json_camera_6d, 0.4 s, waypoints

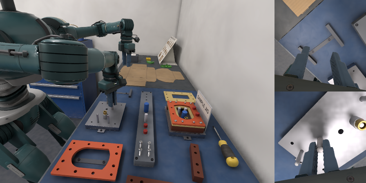R -117 55 675, -4 90 43, -57 34 -75, 12. L -64 -165 856, -4 90 43, 55 38 -74, 40. Base. Camera 1202, 4 -90 -43
{"right": {"position": [-0.117, 0.055, 0.675], "rotation": [0.824, 0.272, -0.497, -0.565, 0.340, -0.752], "gripper": 0.012}, "left": {"position": [-0.064, -0.165, 0.856], "rotation": [0.833, -0.208, 0.513, 0.552, 0.380, -0.742], "gripper": 0.040}, "base": [0.000, 0.000, 0.000]}

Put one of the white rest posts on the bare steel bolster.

{"right": {"position": [-0.117, 0.057, 0.676], "rotation": [0.824, 0.272, -0.497, -0.565, 0.340, -0.752], "gripper": 0.027}, "left": {"position": [-0.064, -0.165, 0.856], "rotation": [0.833, -0.208, 0.513, 0.552, 0.380, -0.742], "gripper": 0.040}, "base": [0.000, 0.000, 0.000]}
